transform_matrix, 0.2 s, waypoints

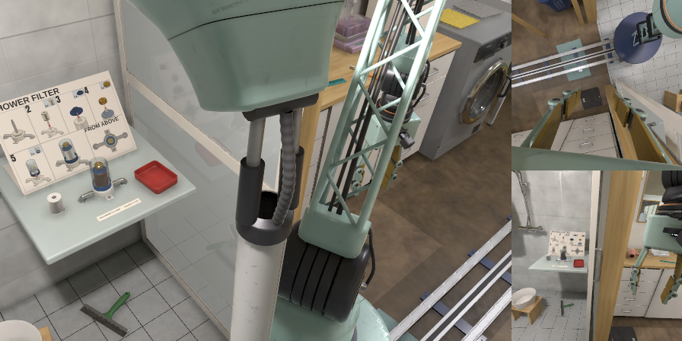R 246 -488 255, 1 -2 -100, 39 92 -2, 82. Base. Camera -251 454 1116, 55 -53 -64, -65 -75 7
matrix: -0.922 0.387 0.012 0.246 0.387 0.922 -0.024 -0.488 -0.020 -0.018 -1.000 0.255; gripper: 0.082
base: 0.000 0.000 0.000

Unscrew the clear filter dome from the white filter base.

matrix: -0.872 0.489 -0.003 0.229 0.489 0.872 -0.004 -0.448 0.001 -0.005 -1.000 0.300; gripper: 0.078
